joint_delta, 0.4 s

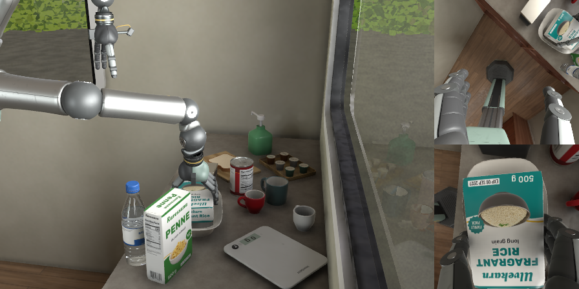R joints 91 48 -109 56 -66 25 125, 643 -429 1031, 11 27 -96, 92 -39 0, 122, tips 0 -74 145, 23 66 147, 0 66 147, -23 66 147. L joints 151 -11 -123 79 -54 67 -87, 477 -98 1387, 0 0 -100, 0 -100 0, 126, tips 0 76 145, 23 -74 147, 0 -74 147, -23 -74 147. Torso joints 888. Camera 172 -1620 1715, 39 84 -37, 91 -42 0

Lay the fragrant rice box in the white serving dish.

R498498500494499508496489t500500501i500501500m500501500r500501500
